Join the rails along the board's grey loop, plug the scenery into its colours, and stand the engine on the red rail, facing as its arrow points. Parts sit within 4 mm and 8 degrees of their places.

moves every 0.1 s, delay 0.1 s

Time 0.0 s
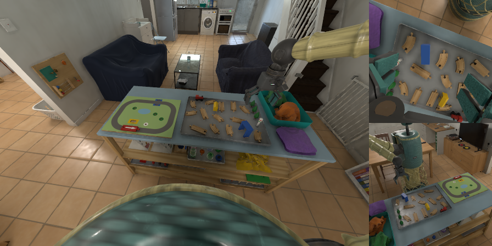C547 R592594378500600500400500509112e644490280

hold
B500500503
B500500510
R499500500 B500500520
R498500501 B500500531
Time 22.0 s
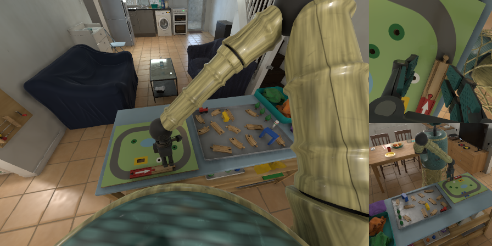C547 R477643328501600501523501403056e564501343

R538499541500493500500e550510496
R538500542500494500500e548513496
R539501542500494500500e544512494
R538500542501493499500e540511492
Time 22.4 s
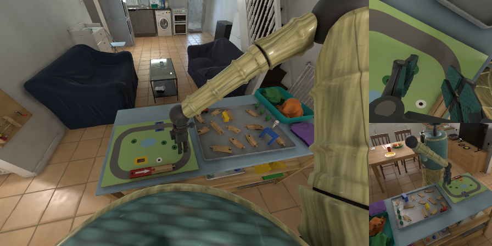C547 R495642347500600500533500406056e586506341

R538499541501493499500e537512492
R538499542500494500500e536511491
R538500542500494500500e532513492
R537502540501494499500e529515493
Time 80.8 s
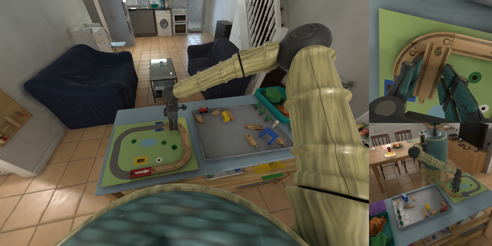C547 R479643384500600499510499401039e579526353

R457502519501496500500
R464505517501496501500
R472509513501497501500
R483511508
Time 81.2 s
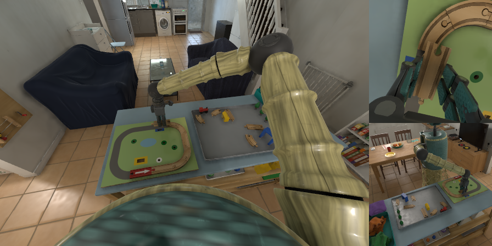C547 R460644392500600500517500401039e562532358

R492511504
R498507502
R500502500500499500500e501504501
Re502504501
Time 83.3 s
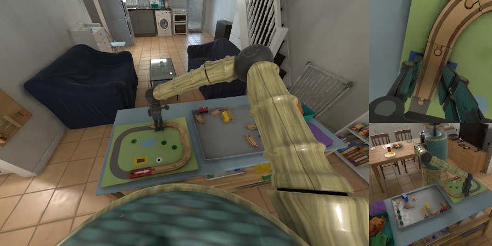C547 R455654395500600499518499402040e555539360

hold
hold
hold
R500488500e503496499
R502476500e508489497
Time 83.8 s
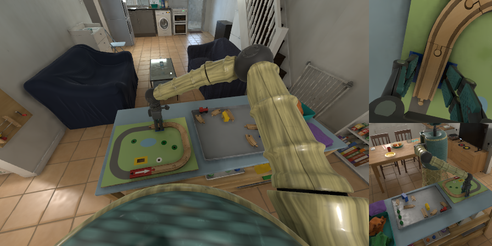C547 R455654395500600499518499402056e555539360

R514469500e519481494
R529471499500501500500e530479492
R543479500500502500500e540482491
R551488500500502500500e545487490
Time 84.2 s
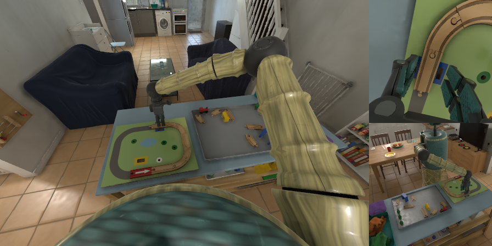C547 R462643395500600500517500401056e563533358

R554496500499502500500e547491489
R555499500499503500500e546493488
R555499499e546496487
R555500499500502499500e545496485
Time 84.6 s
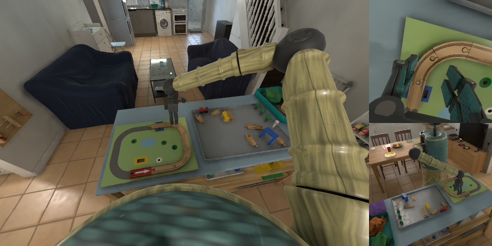C547 R484640395500600500514500401056e583528353

R554500500500503499500e543496483
R554500500e543497482
R555500499500502500500e544499480
R555500500500503500500e542499479
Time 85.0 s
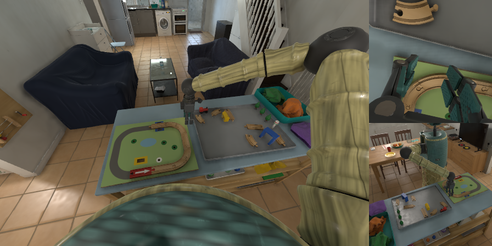C547 R508640394500600500510500401056e603526346

R554500500500503499500e540500478
R553499500500502499500e538501477
R555500499500502499500e538502475
R555500500500503500500e537503474
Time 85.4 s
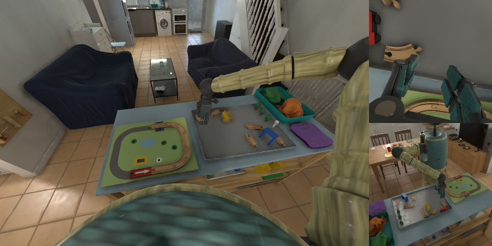C547 R528640394500600500507500400056e621527336

R555500500e536504473
R553499500500502499500e534504473
R554500499500503499500e532506473
R554500500e531506472
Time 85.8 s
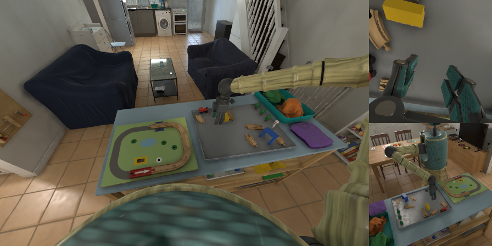C547 R552640394499600500504500400056e637528324

R555500500500502500500e529506471
R555499500500503499500e528508471
R553499499500503499500
R554500499500503499500
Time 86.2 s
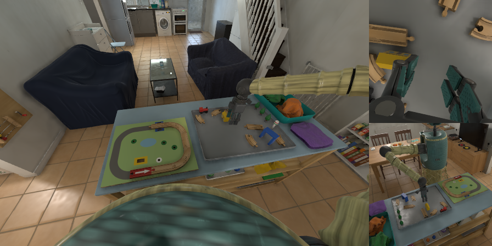C547 R579640394499600500499500400056e650532311

R555500500e522509473
R554500500500502500500e521511474
R551504500500503500500e518512477
R548507500500503499500e514511481
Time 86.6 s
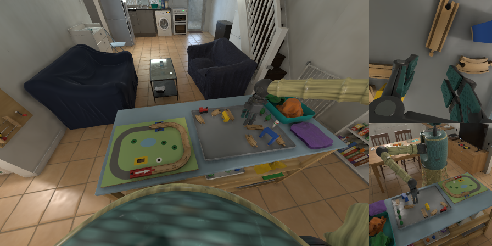C547 R599640394500600500496500400056e660536299

R539512500e510510487
R528516500500501499500e506509494
R516517500e503508499
R506513500
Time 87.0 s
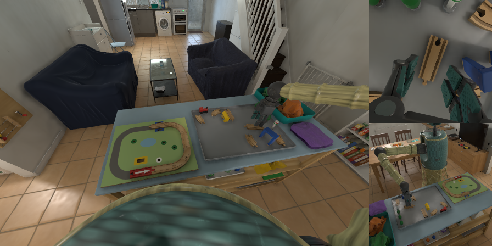C547 R618644394500600500493500400056e665540293

R501506500
hold
R499500500
hold
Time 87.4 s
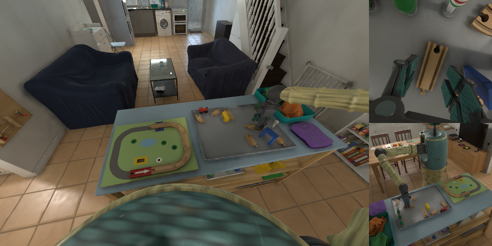C547 R622649394500600500493500400056e666542293

hold
hold
R499498499
hold
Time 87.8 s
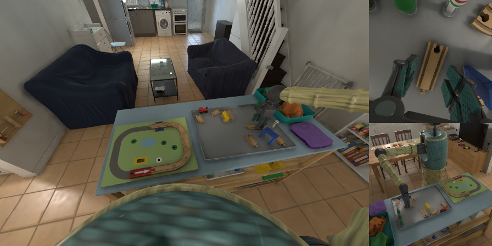C547 R621649394500600500493500400056e665542293

R499499500
hold
hold
hold
R499506499
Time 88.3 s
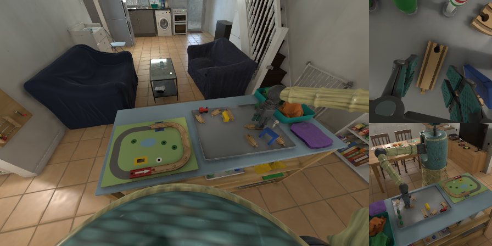C547 R621649393500600500493500400056e665541293

R498512499
R499515500
R499513500500501500500
R499510499
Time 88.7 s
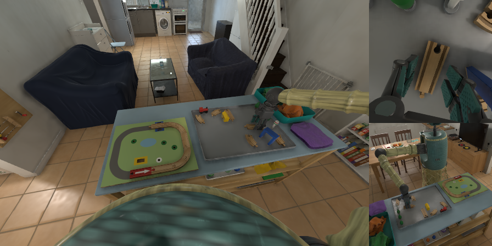C547 R621653393500600500493500400056e665543295

R500507499
R500503500
hold
hold
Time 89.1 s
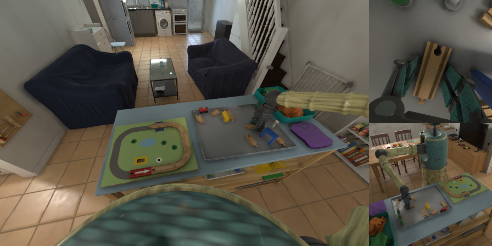C547 R621656393500600500492500400056e664543296

hold
R499499500500500500460
R499499500500500500460
R500499500500500500460
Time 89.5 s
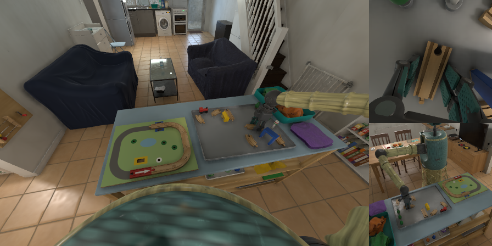C547 R621656393500600500492500400042e664543296

R500500499500500500490
R500500499500500500490
R499500500500500500490
hold
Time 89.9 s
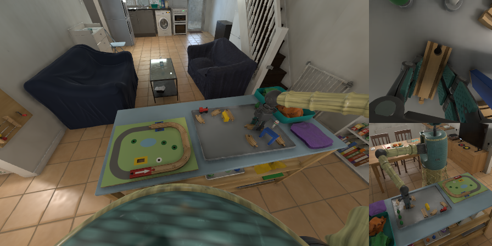C547 R621656393500600500492500400039e665543296

hold
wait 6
R500500499
hold
hold
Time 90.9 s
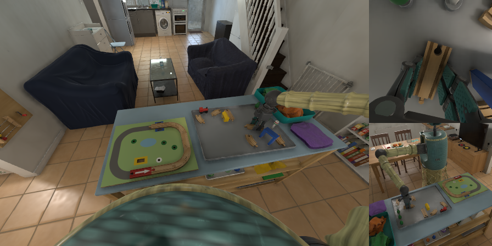C547 R621656393500600500492500400039e665543296

hold
R498489500e501500498
R494478500e502495494
R480473499500499500500e497489500
R464475499500498500500e491485509
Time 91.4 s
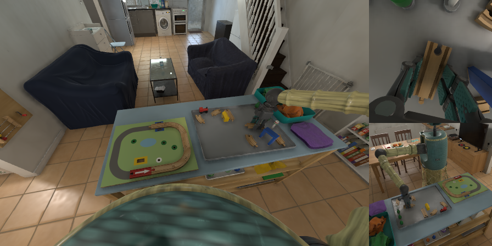C547 R621653393500600500492500400039e665543294

R452482500500498499500e486485517
R448490500499498500500e483488522
R446496499500498500500e481491525
R446498498500498501500e480491525
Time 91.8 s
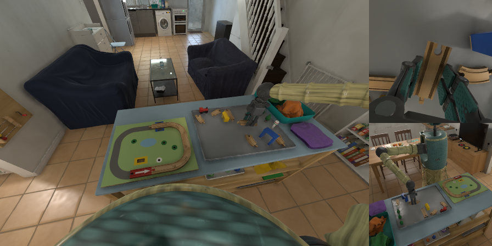C547 R605645393501600500494500400039e660537300

R445499498500497501500e477490527
R444499499e476493528
R444499499500498500500e473492529
R445499498500498501500e472493528
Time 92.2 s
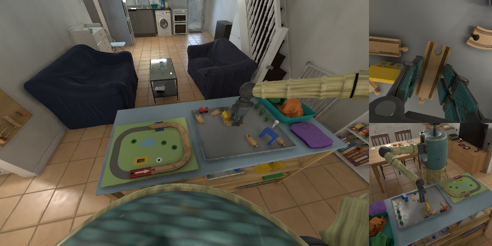C547 R579644393500600500498500400039e650533312

R445498498500498501500e472494527
R445498499500498501500e469495528
R445499499500497500500e467495528
R445499499e466496527
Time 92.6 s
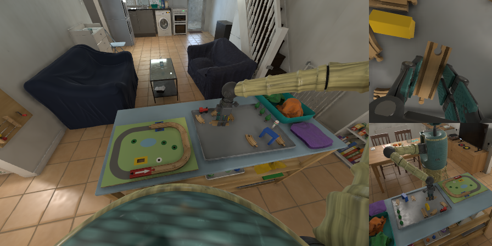C547 R555643392500600500501500400039e637529325

R446498499500498501500e465496525
R446499498500498501500e464497524
R445499498500498501500e462498524
R445499499501498500500e461499523
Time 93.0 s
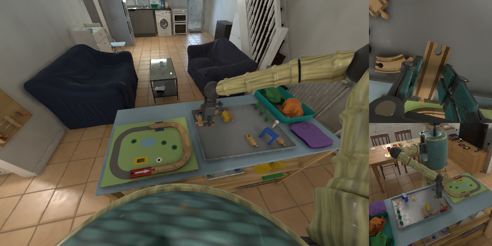C547 R535643392500600500504500400039e621527336

R445499499501497500500e460499522
R445499498e459499520
R446498499500498501500e458502519
R445499499500498501500e458502517
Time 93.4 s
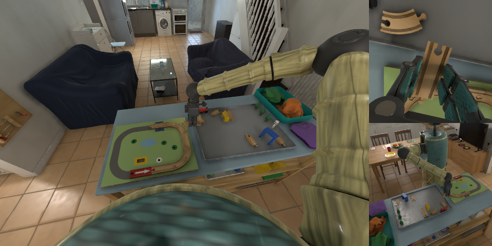C547 R508643391500600500507500400039e603527346

R446499499500498501500e457503516
R446499498500498501500e457503514
R445499498500498501500e455505513
R445499498501498500500e455506511
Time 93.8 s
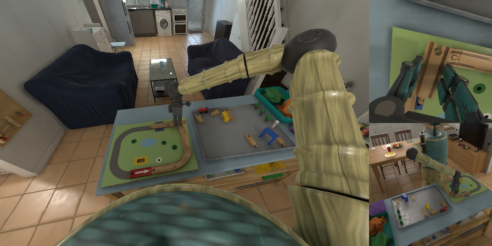C547 R485642391500600500510500401039e584528353

R446499499501497500500e454507510
R445498499e455507508
R446499499500498501500e455507506
R446500498500498501500e454510505
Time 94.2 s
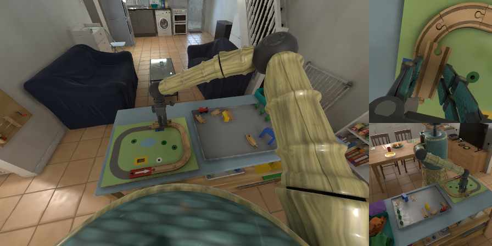C547 R461642390500600500514500401039e564531357

R448501498500498501500e456510503
R452503499501498501500e458511502
R459506499501498501500e463512501
R468509499e471514501
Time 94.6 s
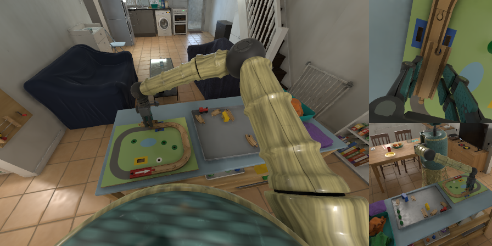C547 R438643390499600500517500401039e544536359

R480511500e480512501
R490511500500499500500
R497507499
hold
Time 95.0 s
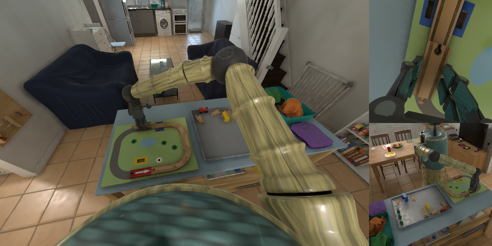C547 R429647389499600500518500402039e535541359

hold
hold
R500500501
R500502501
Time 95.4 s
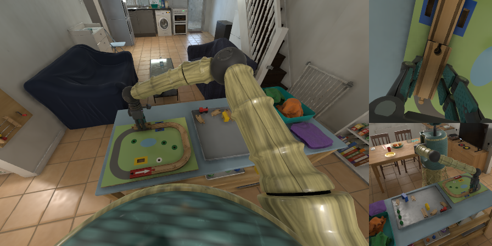C547 R428648389499600500519500402039e535541359

R499506501500501499500
R499508501
R499508500
R500505500
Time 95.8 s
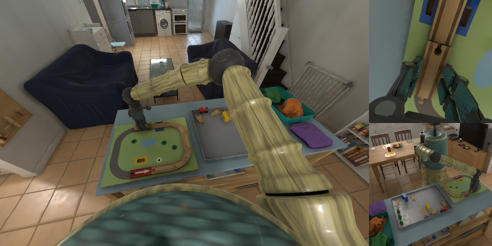C547 R428650390500600500518500402039e533542359

R501503500
R501504500
R500508500
R500508500
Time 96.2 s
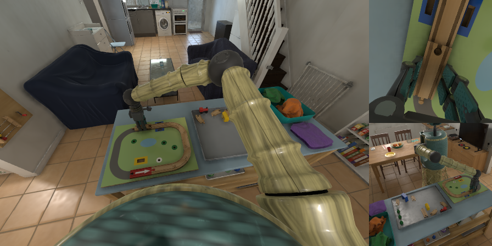C547 R428652390500600500518500402039e533543359

hold
hold
R500501499500500500517
hold
hold
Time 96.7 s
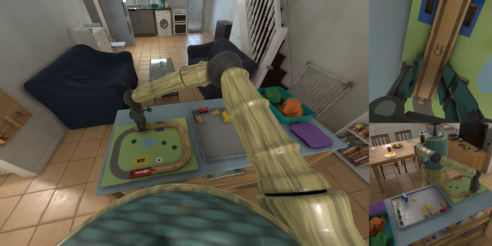C547 R428654390500600500518500402039e532544359

hold
hold
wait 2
R501487500500500500495e505496500
R504476501500501500500
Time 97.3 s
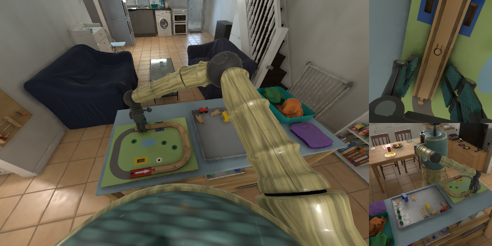C547 R428654390500600500518500402056e532544359

R519473504500506500500
R537478507500512500500e534478498
R550486509500516500500e544480498
R555493510499518500500e545485498
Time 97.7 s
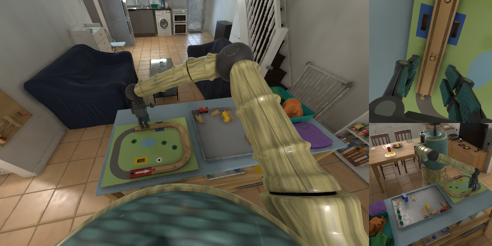C547 R437644391500600501509501400051e541537359

R556498511499519500500e545487497
R555499511500518500500e543488495
R556500511500518500500e543488493
R556500510499518500500e542490492
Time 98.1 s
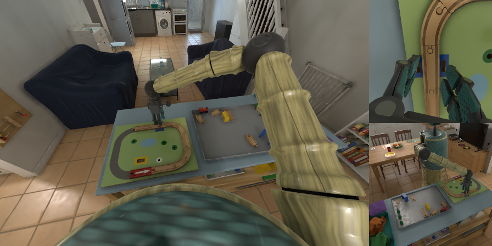C547 R457643395500600500485500401051e561530357

R556500510499518499500e541491491
R556500510500518499500e539492490
R555500511500518499500e538492489
R556499511500518500500e538493488
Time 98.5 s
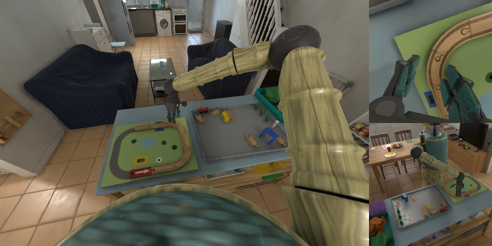C547 R481642399500600500459500409051e579526353

R556500510499518500500e537494487
R556501510499518500500e535495486
R554501511500518499500e533497486
R551503510500517499500e530499487
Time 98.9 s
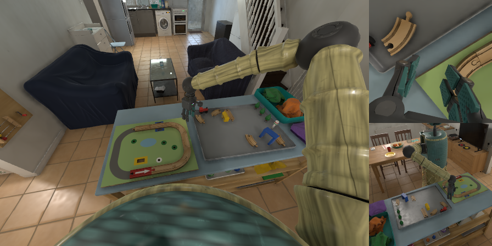C547 R505643404499600500436499423051e595524347

R543507507500514499500e524501490
R534510506500511500500
R521512504500507500500
R510512502500504499500
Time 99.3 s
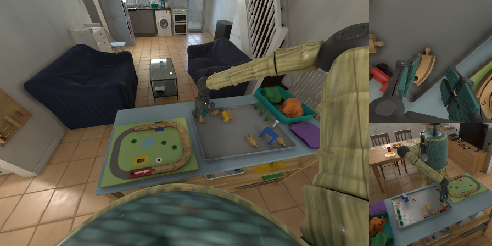C547 R527645408499600500419500441051e606524343

R503508501
hold
R500499500
hold
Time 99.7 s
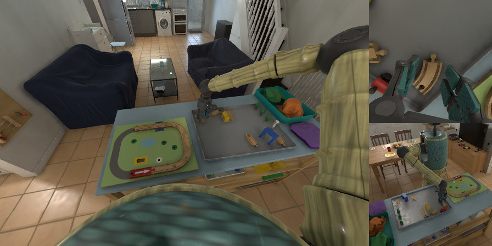C547 R530649409500600500417500444051e607525343

hold
hold
R499506500
R499512500
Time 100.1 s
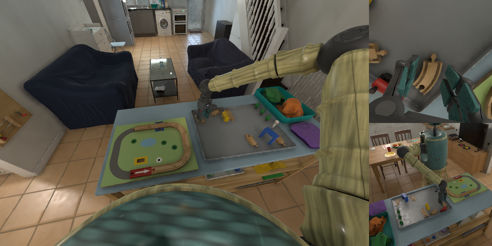C547 R530649409500600500417500444051e607525343

R500515500
R500513500e500510504
R499510499
R500507499
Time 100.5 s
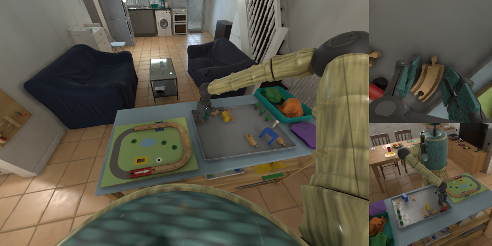C547 R530655409500600500417500444051e606528345

R500503500
R500501500
hold
hold
R499500500500500500460
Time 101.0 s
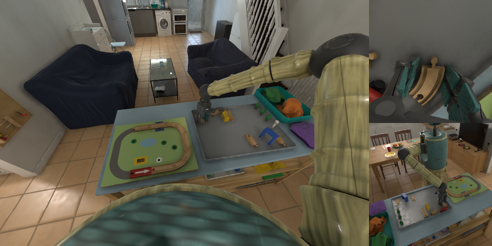C547 R530656409500600500417500444051e606529345

R499499500500500500460
R500499500500500500460
R500500500500500500490
R500500499500500500490
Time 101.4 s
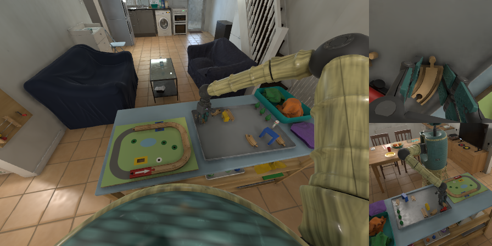C547 R530656409500600500417500444040e606529345

R500500499500500500490
hold
hold
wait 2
R499488500
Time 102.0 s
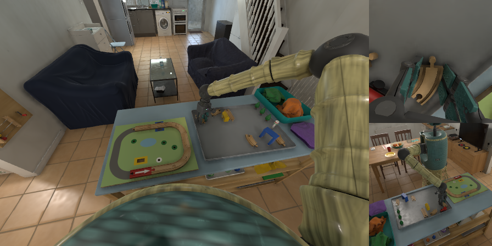C547 R530656409500600500417500444040e606529345

R499475500
R499463500e506482490
R496457499500501500500e506481489
R481464496499506500500
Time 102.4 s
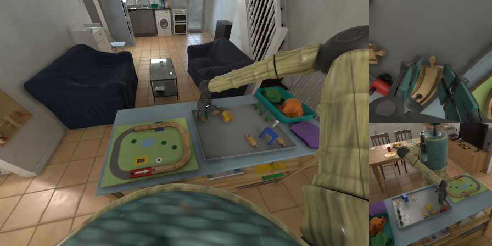C547 R530647409500600500417500444040e607524343

R463476491499512500500
R450489489500515500500e464486509
R447496488500516500500e461490511
R449501487499516500500e459492511
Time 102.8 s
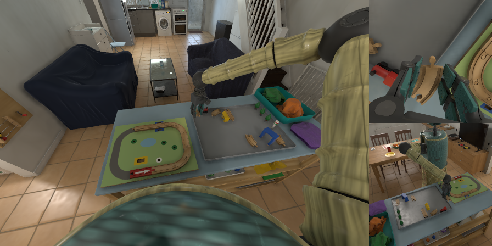C547 R517636406500600500410500457040e599516343

R449502488500517501500e457493510
R447503488500517501500e457494508
R446503487500516501500e454495507
R447502488500516500500e453495506
